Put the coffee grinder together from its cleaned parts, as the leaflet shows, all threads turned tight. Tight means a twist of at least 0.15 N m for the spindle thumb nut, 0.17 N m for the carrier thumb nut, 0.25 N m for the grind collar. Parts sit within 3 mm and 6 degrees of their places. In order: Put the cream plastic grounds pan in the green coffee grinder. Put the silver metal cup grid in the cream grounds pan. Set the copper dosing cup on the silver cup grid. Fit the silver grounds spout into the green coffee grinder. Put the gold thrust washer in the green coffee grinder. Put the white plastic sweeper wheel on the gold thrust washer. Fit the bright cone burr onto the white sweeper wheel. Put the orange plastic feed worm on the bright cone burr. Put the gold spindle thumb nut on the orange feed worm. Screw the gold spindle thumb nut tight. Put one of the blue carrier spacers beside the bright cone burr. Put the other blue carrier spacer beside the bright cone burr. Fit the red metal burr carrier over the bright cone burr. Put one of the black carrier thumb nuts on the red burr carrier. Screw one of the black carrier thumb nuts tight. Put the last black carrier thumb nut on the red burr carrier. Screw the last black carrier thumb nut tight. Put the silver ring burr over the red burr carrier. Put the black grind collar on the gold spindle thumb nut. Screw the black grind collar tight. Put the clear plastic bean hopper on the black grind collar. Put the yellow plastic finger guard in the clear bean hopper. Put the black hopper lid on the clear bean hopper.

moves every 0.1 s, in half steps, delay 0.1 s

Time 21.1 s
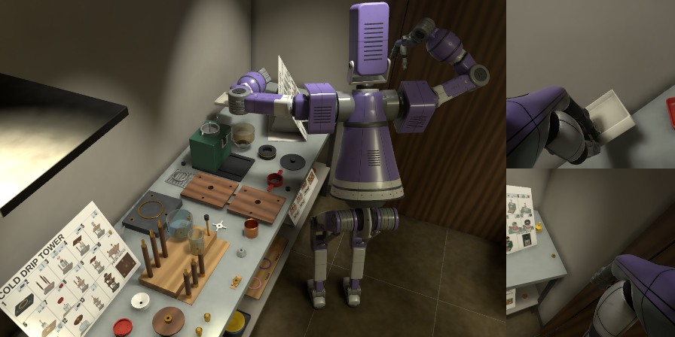C540 R670732723500600500477500597096t515488623i521606624m504606625r488607622e731724668 L487787736482598510587521455000t515460624i524447626m506446625r490458556e490740649

L549410506502508504500
L549410506502510502500e506474520
L547410506500510502500
L545412506500508504500
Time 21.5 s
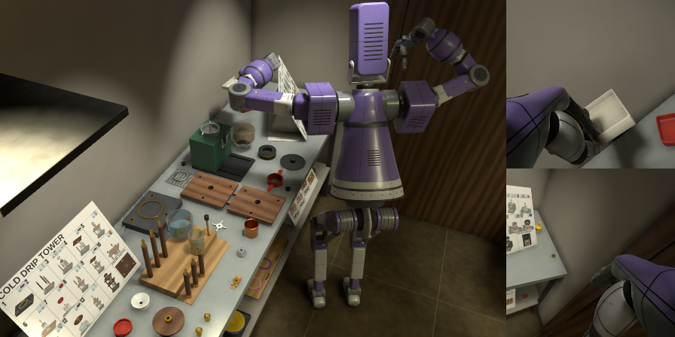C540 R670732723500600500477500597096t515488623i521606624m504606625r488607622e731723668 L498764737480597513582523448000t515460624i524447626m506446625r490457556e491735653

L543422506500508502500
L533440505502506502500
L522458502
L510478501500502500500
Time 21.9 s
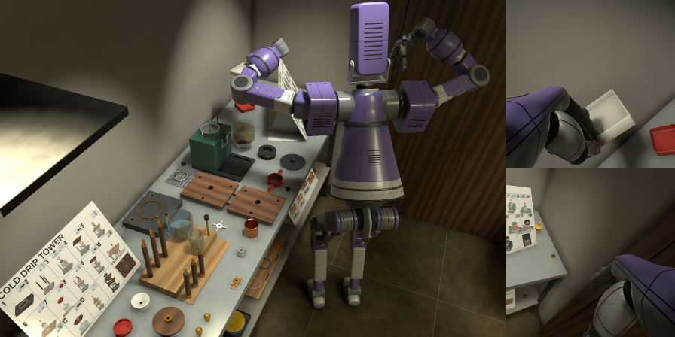C540 R670732723500600500477500597096t515488623i521606624m504606625r487607622e731723668 L505752738479597514580525445000t515460624i524447626m506446625r490457556e493732658

L502494502
hold
hold
B499500501
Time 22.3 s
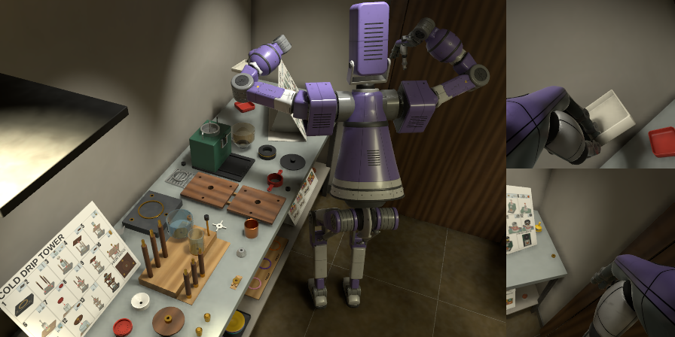C540 R670732723500600500477500597096t515488623i521606624m504606625r488607622e731723668 L506750738480597514580525445000t515460624i524447626m506446625r490457556e494732658

B493500506
B482501516
B469501527
B457502537
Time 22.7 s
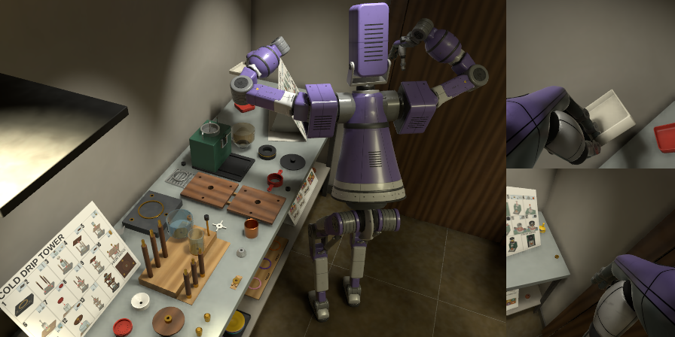C540 R665732719500600500473500596096t515488623i521606624m504606625r487607622e729724666 L501751727479597513582525448000t515460624i524447626m506446625r490457556e492732646

B448502545
B441502551
B438501554
B436501556
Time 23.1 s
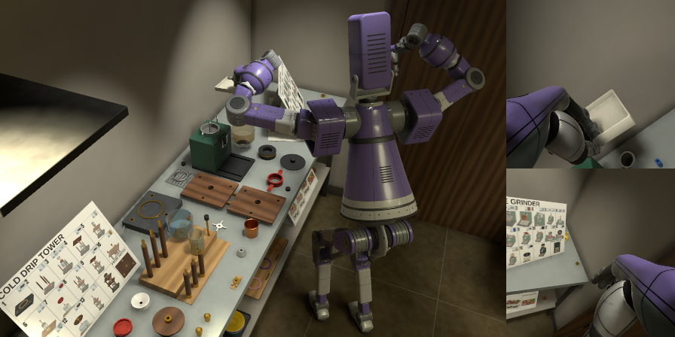C540 R650732700500600500459500591096t515488623i521606624m504606625r488607622e722723658 L487750683477597510589525461000t515460624i524447626m506446625r490457556e490732602

B440501553
B444501550
B452501542
L500500504 B462501534
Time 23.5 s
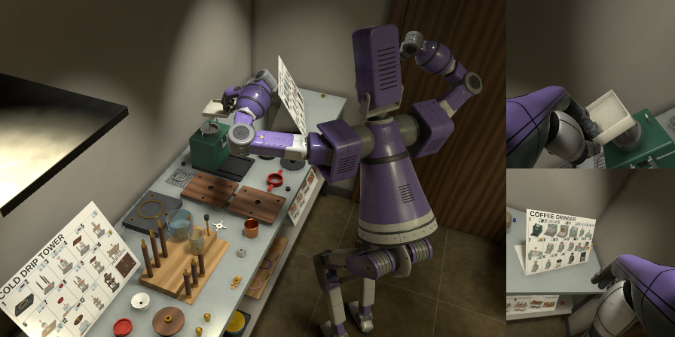C540 R638732677500600500444500583096t515488623i521606624m504606625r488607622e716723649 L480750634476597507594525476000t515460624i524447626m506446625r490457556e495732559

B472501525
B485501513
hold
hold
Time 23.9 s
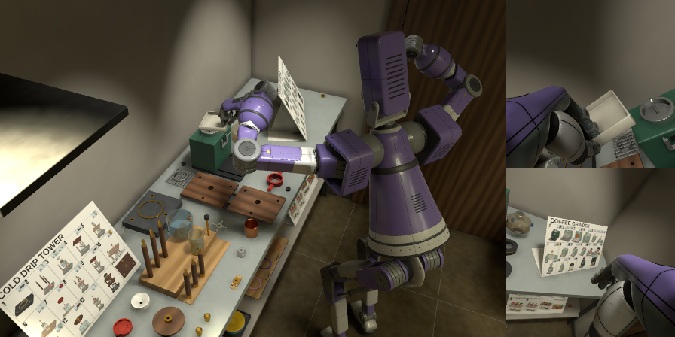C540 R636732672500600500441500581096t515488623i521606624m504606625r488607622e714723646 L479750623476597506595525479000t515460624i524447626m506446625r490457556e498732545

hold
hold
hold
hold
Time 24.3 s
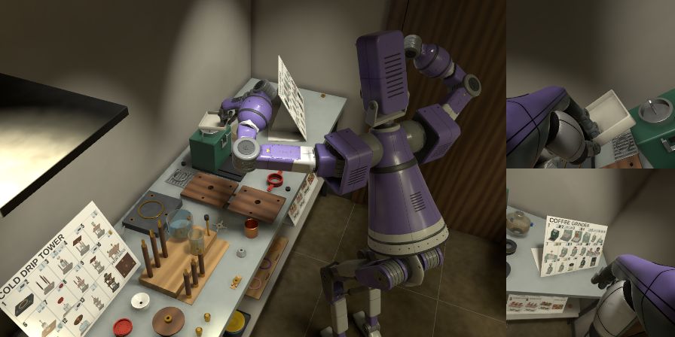C540 R636732673500600500442500581096t515488623i521606624m504606625r488607622e714723646 L479750624476597505595525479000t515460624i524447626m506446625r490457556e498732546

hold
L515518513500502500500i496512495
L534538523500504502500
L551556536500506504500
